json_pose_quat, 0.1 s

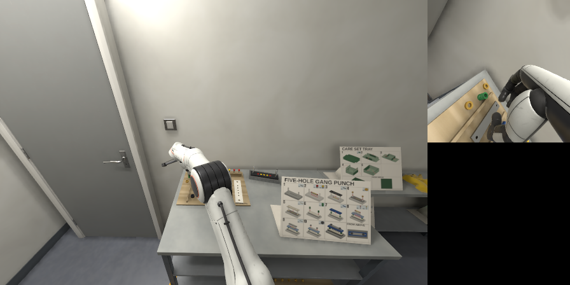R 852 70 104, -1 -30 -95, 100 -5 0, 15, tips 24 41 155, 24 92 156, 9 62 105, -14 57 94, -30 56 84. Base. Camera 31 132 756, 85 -24 -46, -27 -96 0
{"arm": {"position": [0.852, 0.070, 0.104], "rotation": [0.105, 0.716, 0.682, -0.108], "gripper": 0.015, "thumb": [0.024, 0.041, 0.155], "index": [0.024, 0.092, 0.156], "middle": [0.009, 0.062, 0.105], "ring": [-0.014, 0.057, 0.094], "little": [-0.030, 0.056, 0.084]}, "base": [0.000, 0.000, 0.000]}

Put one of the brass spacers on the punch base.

{"arm": {"position": [0.857, 0.096, 0.073], "rotation": [0.108, 0.709, 0.687, -0.113], "little": [-0.030, 0.056, 0.085]}}
